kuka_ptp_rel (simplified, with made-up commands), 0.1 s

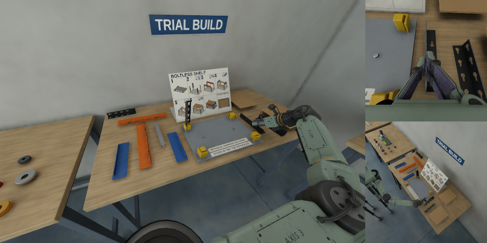R joints 98 91 -87 55 -57 63 -53, 616 -630 34, 70 2 -71, 3 -100 1, 2. Torso joints 614. Base. Head -20 39. Camera 237 -29 504, 73 -26 -63, -34 -94 0

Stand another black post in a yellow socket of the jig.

PTP_REL {A1 -0.09, A2 0.71, A3 0.33, A4 -0.21, A5 0.23, A6 0.61, A7 0.35}
GRIP(0.0)
